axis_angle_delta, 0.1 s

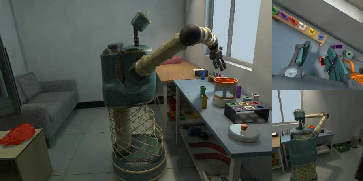R 712 -106 226, 39 16 -91, 32 -95 -3, 56. Base. Camera 168 -1615 547, -9 95 -31, 100 7 -6

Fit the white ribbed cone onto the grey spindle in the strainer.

position: 0.8 5.2 -0.6; rotation: -0.13 0.28 0.95 9.5
base: 0.0 0.0 0.0
